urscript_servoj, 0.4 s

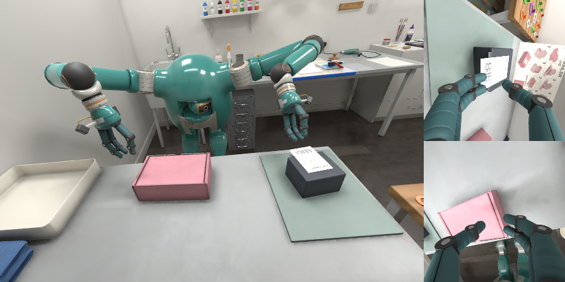R joints 135 76 -86 96 -66 80 -20, 564 -178 961, 13 25 -96, -33 -90 -28, 30, tips 0 -24 145, 12 23 146, -12 23 147. L joints 114 120 -80 142 -123 59 74, 504 378 932, 75 13 -65, 64 11 76, 26, tips 0 22 145, 12 -21 147, -12 -21 147. Torso joints 330. Base. Camera 1035 122 1293, -83 -6 -56, 0 100 -9
servoj([2.3640, 1.3304, -1.4948, 1.6722, -1.1540, 1.3913, -0.3560]) # right
rq_move(194) # right
set_thumb([0.000, -0.024, 0.145]) # right
set_index([0.012, 0.023, 0.146]) # right
set_middle([-0.012, 0.023, 0.147]) # right
servoj([1.9972, 2.0978, -1.3887, 2.4699, -2.1457, 1.0303, 1.2883]) # left
rq_move(202) # left
set_thumb([0.000, 0.022, 0.145]) # left
set_index([0.012, -0.021, 0.147]) # left
set_middle([-0.012, -0.021, 0.147]) # left
set_torso([0.330])
set_base([0.000, 0.000, 0.0000])

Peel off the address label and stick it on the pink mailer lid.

servoj([2.3642, 1.3292, -1.4952, 1.6713, -1.1544, 1.3912, -0.3557]) # right
rq_move(193) # right
set_thumb([0.000, -0.024, 0.146]) # right
set_index([0.012, 0.023, 0.147]) # right
servoj([1.9769, 2.0847, -1.4062, 2.4667, -2.1860, 1.0184, 1.3184]) # left
set_base([0.000, 0.000, 0.0004])
